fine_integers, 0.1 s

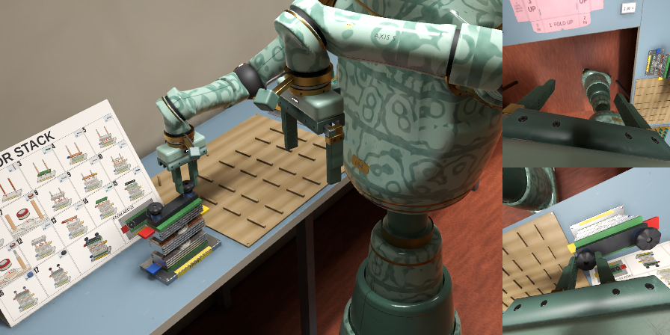R 453 -276 187, 1 -1 -100, 98 21 1, 32. L 426 255 527, 0 0 -100, 0 -100 0, 110. Base. Camera 880 987 1068, -36 -76 -54, -88 47 -8
45309,-27580,18729,19604,24362,-77,3239,42637,25481,52665,31400,20,-50,11000,0,0,0

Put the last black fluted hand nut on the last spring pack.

45303,-27743,18492,25178,18535,-250,0,42667,25441,52670,31401,19,-55,11000,-13,1,-3
